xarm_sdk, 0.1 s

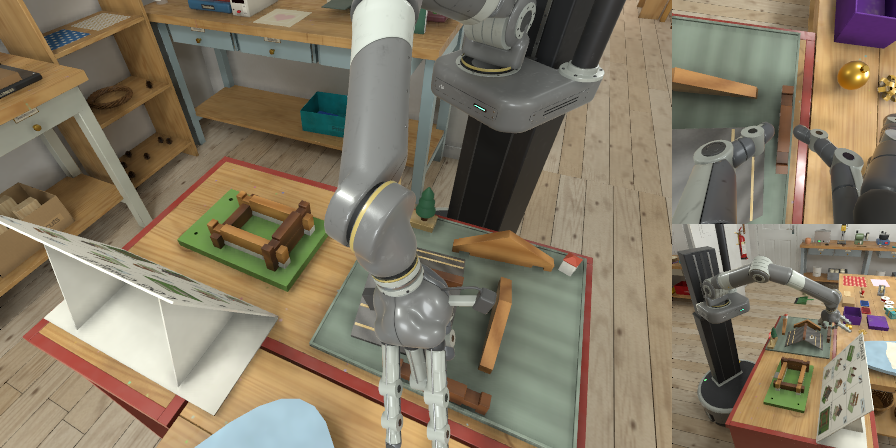R 586 462 86, -21 36 -91, 81 58 4, 25, tips 0 -25 176, 30 124 157, 0 23 178, -30 125 157. Camera 817 610 633, -32 -62 -71, -86 51 -5
arm.set_servo_cartesian([586.2, 462.4, 85.8, 177.3, -24.6, 126.7])
arm.set_gripper_position(139)
arm.move_thumb(0.0, -25.3, 175.5)
arm.move_index(30.3, 124.4, 157.2)
arm.move_middle(0.0, 22.9, 178.0)
arm.move_ring(-30.3, 124.9, 156.7)

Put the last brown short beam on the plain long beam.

arm.set_servo_cartesian([589.6, 465.3, 75.6, 176.9, -25.8, 125.5])
arm.set_gripper_position(142)
arm.move_thumb(0.0, -26.1, 176.3)
arm.move_index(30.3, 124.9, 157.3)
arm.move_middle(0.0, 23.3, 178.1)
arm.move_ring(-30.3, 125.3, 156.9)
